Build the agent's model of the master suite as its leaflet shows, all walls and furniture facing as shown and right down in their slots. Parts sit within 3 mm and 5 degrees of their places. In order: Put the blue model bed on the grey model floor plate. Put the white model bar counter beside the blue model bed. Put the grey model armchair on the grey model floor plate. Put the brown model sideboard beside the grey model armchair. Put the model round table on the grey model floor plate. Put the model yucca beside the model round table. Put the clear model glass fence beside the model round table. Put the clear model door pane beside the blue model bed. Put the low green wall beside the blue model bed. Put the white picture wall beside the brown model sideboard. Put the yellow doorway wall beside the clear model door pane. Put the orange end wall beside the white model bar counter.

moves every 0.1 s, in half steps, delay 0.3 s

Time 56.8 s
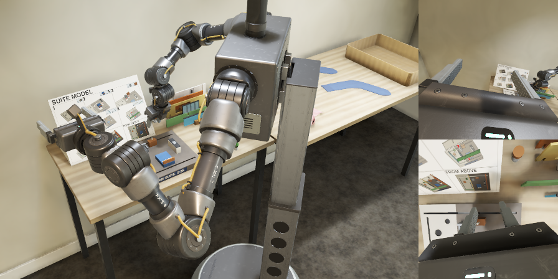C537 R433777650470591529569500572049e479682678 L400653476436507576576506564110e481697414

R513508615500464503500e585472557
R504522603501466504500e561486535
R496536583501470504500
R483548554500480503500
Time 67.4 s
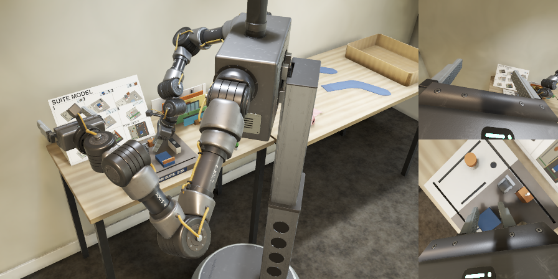C537 R441782610456590496489499599043e474687669 L400653476436507576576506564110e481697414

R619502531500494497500e592522564
R622500531500494497500e619530568
R619500528500494497500e651540566
R620500530500496497500e678544559
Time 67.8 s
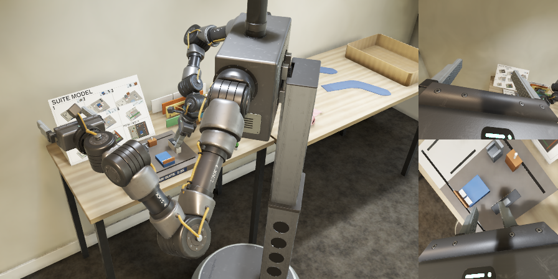C537 R464782616458591494486500599046e486688681 L400653476436507576576506564110e481697414

R617500530500496497500
R617498532500496500500
R615498532500496500500
R616500537501496501500
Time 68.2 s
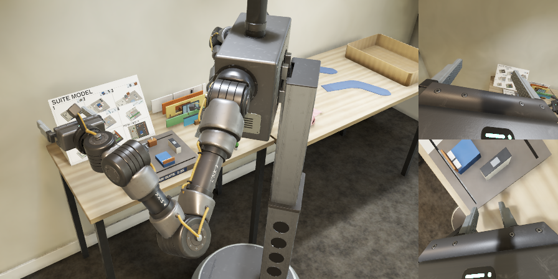C537 R488782622461592493483500599046e513695693 L400653476436507576576506564110e481697414

R612502535501496501500
R610504534501496501500e592482504
R603508530
R589514524501498499500
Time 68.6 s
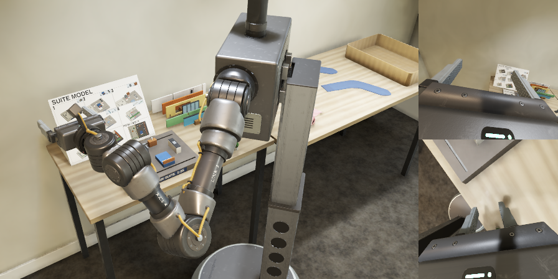C537 R511781628463592492480500598046e544699698 L400653476436507576576506564110e481697414

R568518517501498499500
R541522510
R518522504
R503518503
